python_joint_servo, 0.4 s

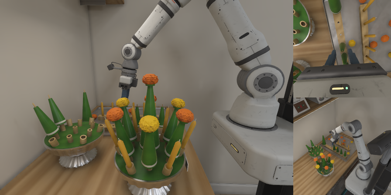R joints 14 26 111 4 33 -14, 570 -123 956, 17 -1 -99, -6 -100 0, 40. Torso joints 506. Base. Camera 441 547 1156, 3 -96 -26, -100 -4 0
arm.servo_j([0.252, 0.448, 1.944, 0.064, 0.581, -0.240])
arm.gripper.move(0.040)
torso.move(0.506)
base.move(0.000, 0.000, 0.000)

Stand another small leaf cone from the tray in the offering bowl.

arm.servo_j([0.254, 0.529, 1.977, 0.088, 0.460, -0.258])
arm.gripper.move(0.032)
